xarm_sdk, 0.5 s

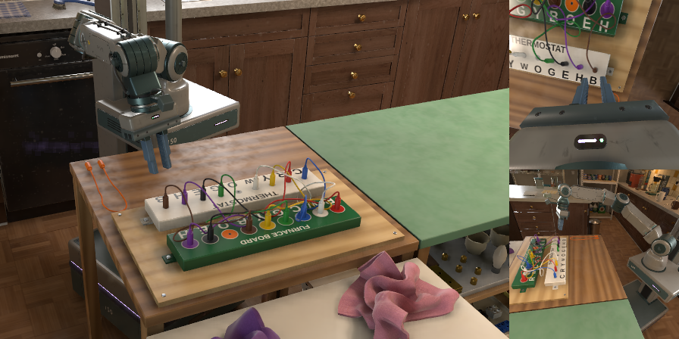R 569 -426 133, 24 4 -97, -7 -100 -6, 22. Base. Camera 1477 -1138 770, -59 65 -49, 72 69 5
arm.set_servo_cartesian([568.5, -426.1, 133.4, -176.7, -13.4, -4.8])
arm.set_gripper_position(170)
base.move(0.0, 0.0, 0.0)

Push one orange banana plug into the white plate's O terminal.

arm.set_servo_cartesian([437.0, -413.0, 101.2, -177.1, 13.1, -13.1])
